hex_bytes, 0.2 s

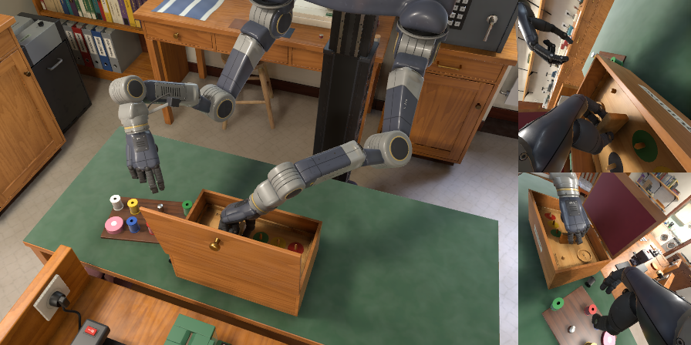R -282 847 740, 0 100 0, 28 0 -96, 46, tips 15 16 124, 24 77 126, 6 78 126, -10 41 66, -21 39 59. L -72 937 608, -10 92 -37, 93 -4 -36, 8, tips 15 -34 124, 25 -57 126, 1 -56 125, -10 -43 56, -22 -41 51. Base. Camera 1040, -1 75 67, 100 2 0

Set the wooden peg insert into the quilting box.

80080080080080080085B800800800800800800800800800800800800800800800803800806800800800FFF7E08F589A81978283F7EA79284B800800800800800800800800800
